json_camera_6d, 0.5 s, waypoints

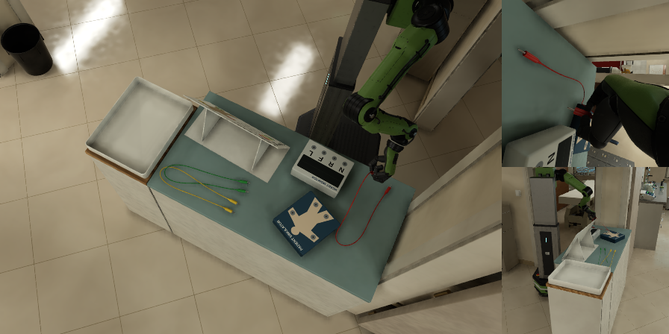R 465 27 1703, -73 37 58, 26 93 -26, 1, tips 18 35 106, 19 57 107, 6 45 63, -10 43 56. Base. Camera 2526, 3 -39 -92
{"arm": {"position": [0.465, 0.027, 1.703], "rotation": [0.632, 0.040, 0.774, 0.264, 0.928, -0.263], "gripper": 0.001, "thumb": [0.018, 0.035, 0.106], "index": [0.019, 0.057, 0.107], "middle": [0.006, 0.045, 0.063], "ring": [-0.010, 0.043, 0.056]}, "base": [0.000, 0.000, 0.000]}

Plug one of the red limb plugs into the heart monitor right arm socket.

{"arm": {"position": [0.456, 0.025, 1.696], "rotation": [0.603, 0.098, 0.792, 0.218, 0.934, -0.282], "gripper": 0.000, "thumb": [0.018, 0.039, 0.105], "index": [0.019, 0.053, 0.106], "middle": [0.006, 0.045, 0.064], "ring": [-0.010, 0.043, 0.056]}, "base": [0.000, 0.000, 0.000]}
